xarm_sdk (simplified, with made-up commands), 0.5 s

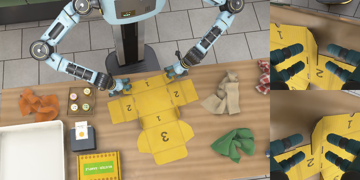R 378 -150 41, 0 42 -91, -1 91 42, 36, tips 19 -26 111, 19 26 111, -19 26 111, -19 -26 110. L 375 128 40, 0 -43 -91, -1 91 -43, 36, tips 18 26 110, 19 -26 111, -19 -26 111, -19 27 111. Base. Camera 863 -200 1411, -32 7 -94, 27 96 -2
right.set_servo_cartesian([377.6, -150.4, 41.0, 154.9, 0.2, -179.8])
right.set_gripper_position(277)
right.move_thumb(18.6, -26.4, 110.8)
right.move_index(18.6, 26.1, 110.7)
right.move_middle(-18.6, 25.9, 110.6)
right.move_ring(-18.6, -26.1, 110.3)
left.set_servo_cartesian([375.1, 127.7, 39.8, -154.8, -0.2, -179.7])
left.set_gripper_position(274)
left.move_thumb(18.4, 26.0, 110.4)
left.move_index(18.6, -26.1, 110.7)
left.move_middle(-18.6, -26.4, 110.7)
left.move_ring(-18.6, 26.8, 111.1)
base.move(0.0, 0.0, 0.0)

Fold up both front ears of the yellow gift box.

right.set_servo_cartesian([377.8, -113.9, 39.4, 155.0, 0.2, -179.8])
right.set_gripper_position(276)
right.move_thumb(18.6, -26.3, 110.8)
right.move_index(18.6, 26.2, 110.6)
right.move_middle(-18.6, 26.5, 110.5)
right.move_ring(-18.6, -26.5, 110.9)
left.set_servo_cartesian([376.2, 89.0, 38.2, -154.6, 0.1, -179.2])
left.set_gripper_position(276)
left.move_thumb(18.4, 26.0, 110.3)
left.move_index(18.6, -26.4, 110.8)
left.move_middle(-18.6, -26.7, 110.8)
left.move_ring(-18.6, 27.2, 111.5)
